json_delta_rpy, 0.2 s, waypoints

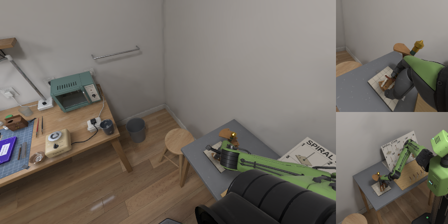R 296 -439 121, 18 2 -98, 37 -93 5, 27, tips 15 18 124, 15 76 125, 7 44 74, -10 40 66. Base. Head -29 46. Camera 121 -39 789, 61 -33 -72, -48 -88 0

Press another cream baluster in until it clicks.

{"arm": {"position": {"x": 0.0, "y": -0.3, "z": -15.2}, "rotation": {"roll": -0.1, "pitch": -0.2, "yaw": 0.0}, "thumb": {"thumb_x": 0.1, "thumb_y": 0.0, "thumb_z": 0.0}, "index": {"index_x": 0.0, "index_y": 0.1, "index_z": 0.0}, "middle": {"middle_x": 0.0, "middle_y": 0.0, "middle_z": 0.1}, "ring": {"ring_x": 0.0, "ring_y": 0.0, "ring_z": 0.1}}}
